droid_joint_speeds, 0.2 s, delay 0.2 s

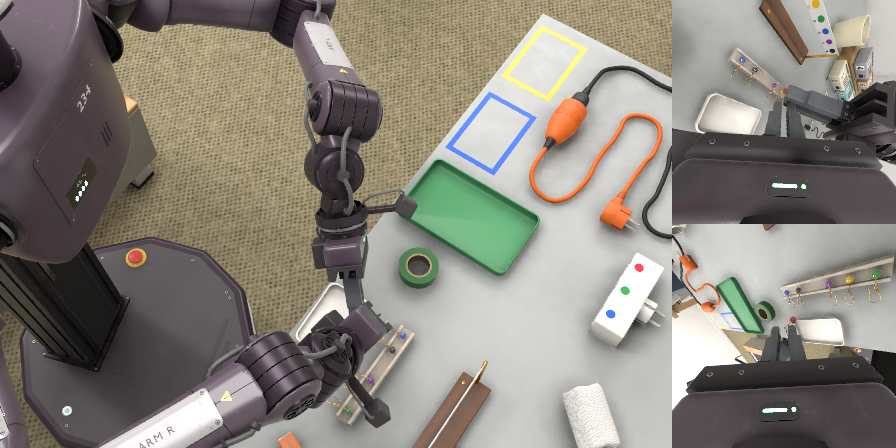R joints 91 49 -90 101 -54 14 1, 538 -70 116, 16 60 -79, -51 -63 -58, 12. L joints 59 30 -55 106 -66 -22 -22, 518 -53 118, 34 -62 -71, 12 -72 68, 7. Torso joints 640. Camera 620 -456 1176, -14 44 -89, 96 28 -1

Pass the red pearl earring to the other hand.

[0.00, 0.00, 0.00, 0.00, 0.00, 0.00, 0.00, 0.91, 0.00, 0.00, 0.00, 0.00, 0.00, 0.00, 0.00, 1.00, 0.000]
